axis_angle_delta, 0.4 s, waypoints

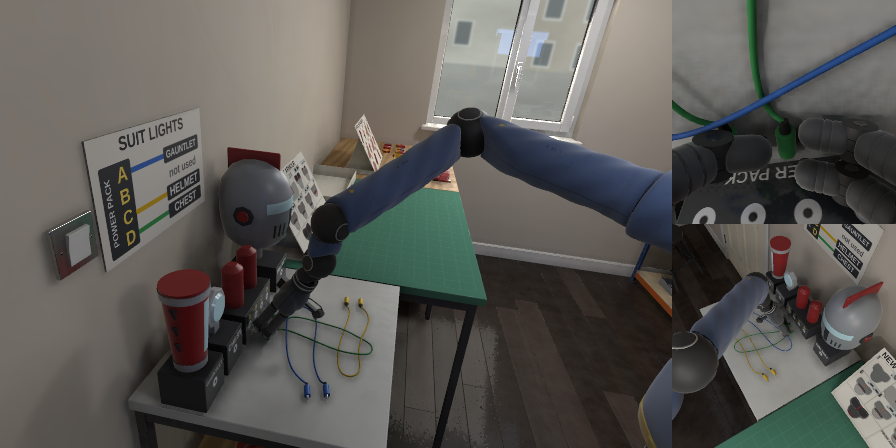R 926 -285 13, 47 -8 -88, 20 98 2, 16, tips 0 -20 159, 15 19 160, -15 19 160. Base. Camera 564 514 707, 23 -88 -41, -95 -29 8

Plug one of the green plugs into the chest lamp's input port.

position: -0.1 0.0 -0.4; rotation: 0.27 -0.96 -0.03 0.1; gripper: 1.6; thumb: 0.0 0.0 0.0; index: 0.0 0.0 0.0; middle: 0.0 0.0 0.0
base: 0.0 0.0 0.0
